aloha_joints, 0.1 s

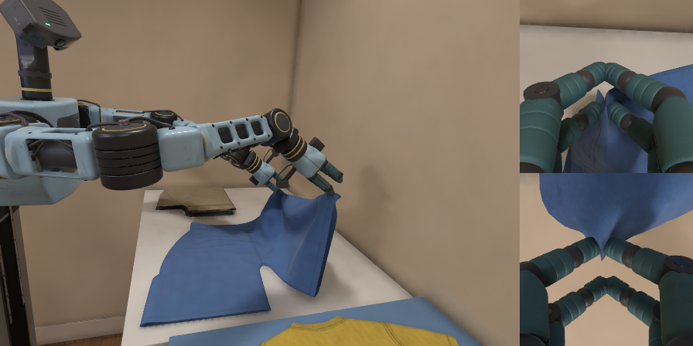R joints 96 42 -89 73 -116 51 127, 743 -260 279, 79 4 -61, -4 100 1, 0, tips 19 -11 128, 19 5 127, -19 5 126, -19 -5 126. L joints 89 10 -101 58 -135 53 -18, 746 65 162, 79 4 -61, 5 -100 0, 0, tips 19 3 130, 19 -5 132, -19 -10 129, -19 7 129. Torso joints 650. Base. Camera 345 -907 492, 30 92 -26, 96 -29 7
[1.557, 0.180, -1.763, 1.012, -2.349, 0.925, -0.315, 0.00, 0.019, 0.003, 0.130, 0.019, -0.005, 0.132, -0.019, -0.010, 0.129, -0.019, 0.007, 0.129, 1.677, 0.733, -1.551, 1.268, -2.024, 0.893, 2.225, 0.00, 0.019, -0.011, 0.128, 0.019, 0.005, 0.127, -0.019, 0.005, 0.126, -0.019, -0.005, 0.126, 0.650, 0.000, 0.000, 0.000]

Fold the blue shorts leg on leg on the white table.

[1.554, 0.186, -1.767, 1.028, -2.359, 0.928, -0.301, 0.00, 0.019, -0.027, 0.107, 0.019, 0.039, 0.090, -0.019, 0.029, 0.097, -0.019, -0.031, 0.096, 1.672, 0.751, -1.555, 1.301, -2.038, 0.893, 2.246, 0.00, 0.019, 0.015, 0.113, 0.019, -0.028, 0.100, -0.019, -0.027, 0.101, -0.019, 0.027, 0.101, 0.650, 0.000, 0.000, 0.000]
